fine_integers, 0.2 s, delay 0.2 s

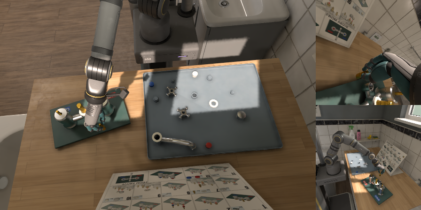R 508 -217 952, 0 0 -100, 84 -55 0, 5, tips 14 30 105, 21 47 106, 5 48 105. Base. Camera 747 -16 1600, -42 0 -91, 7 100 -3
50779,-21727,95231,27638,14934,-49,496,1360,2990,10455,2057,4715,10553,469,4778,10529,0,0,0

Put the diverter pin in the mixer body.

47887,-28111,95184,27611,14936,-56,0,1473,3807,10223,1934,4255,10391,463,4370,10352,10,2,0
